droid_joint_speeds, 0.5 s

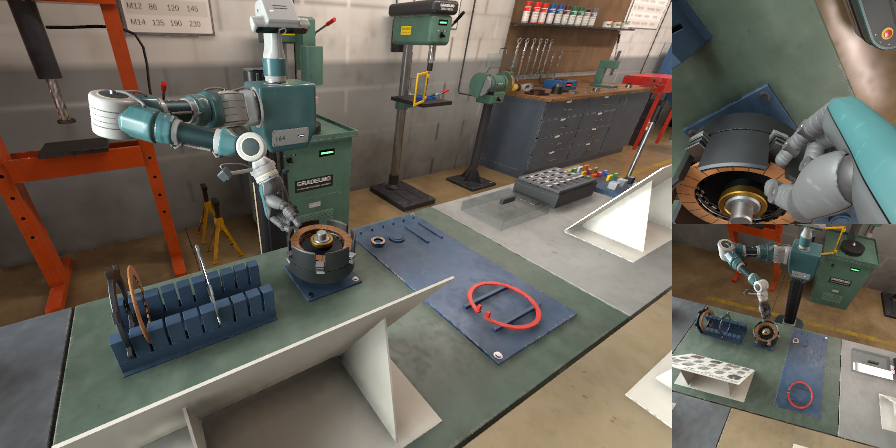R joints 107 65 -117 130 -112 52 53, 501 -147 113, 84 37 -40, -40 -5 -91, 5, tips 15 33 124, 16 62 124, 7 44 72, -10 41 65, -22 40 58. Torso joints 692. Base. Camera 1167 -427 524, -75 45 -49, 50 86 2

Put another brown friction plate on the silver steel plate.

[0.00, 0.14, -0.01, 0.11, -0.03, 0.04, -0.03, 0.91, 0.000, 0.000, 0.000, 0.000, -0.006, 0.002, -0.002, 0.000, 0.004, 0.000, -0.002, 0.002, 0.001, 0.000, 0.003, 0.000, 0.000, 0.000, 0.000]
